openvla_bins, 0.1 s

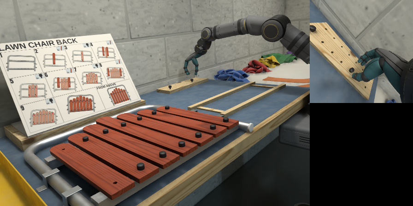R 194 -159 1310, 10 96 27, -74 -11 66, 34, tips 12 16 105, 20 62 105, 6 63 105. Base. Camera 289, -10 -96 -27

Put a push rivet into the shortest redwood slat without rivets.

128 129 129 128 128 128 107 128 128 128 128 128 128 128 128 128 128 128 128
